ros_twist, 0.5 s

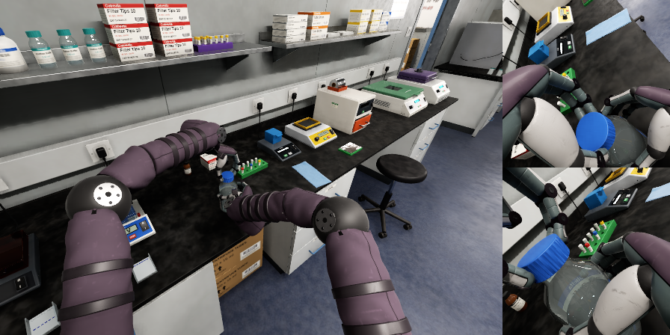R 774 191 91, 51 79 -34, 84 -54 0, 68, tips 15 -1 140, 21 81 141, 4 83 141, -12 85 136, -28 80 121. L 772 185 173, 0 1 -100, -82 57 1, 41, tips 16 -10 140, 24 -66 140, 6 -66 140, -9 -37 57, -23 -35 52. Camera 61 11 723, 81 9 -58, 11 -99 0

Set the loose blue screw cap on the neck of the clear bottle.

right_twist: {linear: {x: 0.000, y: 0.001, z: 0.000}, angular: {x: 0.00, y: 0.00, z: 0.00}}
right_gripper: {position: 0.054}
right_thumb: {thumb_x: 0.000, thumb_y: 0.000, thumb_z: 0.000}
right_index: {index_x: 0.000, index_y: 0.000, index_z: 0.000}
right_middle: {middle_x: 0.000, middle_y: 0.000, middle_z: 0.000}
right_ring: {ring_x: 0.000, ring_y: 0.000, ring_z: 0.000}
right_little: {little_x: 0.000, little_y: 0.000, little_z: 0.000}
left_twist: {linear: {x: -0.001, y: 0.001, z: -0.001}, angular: {x: -0.01, y: 0.00, z: -0.29}}
left_gripper: {position: 0.026}
left_thumb: {thumb_x: 0.000, thumb_y: 0.000, thumb_z: 0.000}
left_index: {index_x: 0.000, index_y: 0.000, index_z: 0.000}
left_middle: {middle_x: 0.000, middle_y: 0.000, middle_z: 0.000}
left_ring: {ring_x: 0.000, ring_y: 0.000, ring_z: 0.000}
left_little: {little_x: 0.000, little_y: 0.000, little_z: 0.000}
